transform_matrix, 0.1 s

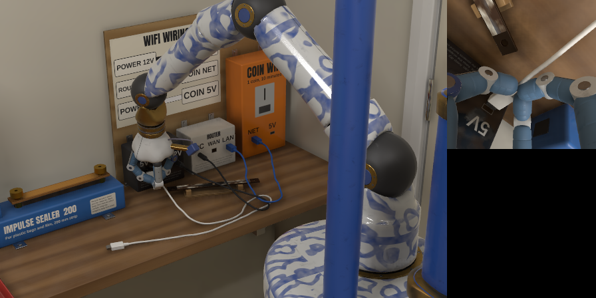R 584 221 42, 25 -8 -97, -36 92 -17, 2, tips 0 -13 133, 2 3 132, -9 6 132. Base. Camera -832 681 790, 83 -37 -41, -41 -91 -2
matrix: -0.900 -0.358 0.248 0.584 -0.388 0.918 -0.083 0.221 -0.198 -0.171 -0.965 0.042; gripper: 0.002; thumb: 0.000 -0.013 0.133; index: 0.002 0.003 0.132; middle: -0.009 0.006 0.132
base: 0.000 0.000 0.000

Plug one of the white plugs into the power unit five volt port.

matrix: -0.892 -0.391 0.229 0.590 -0.414 0.908 -0.062 0.222 -0.183 -0.150 -0.972 0.044; gripper: 0.000; thumb: 0.000 -0.005 0.128; index: -0.005 -0.003 0.125; middle: -0.001 0.001 0.126
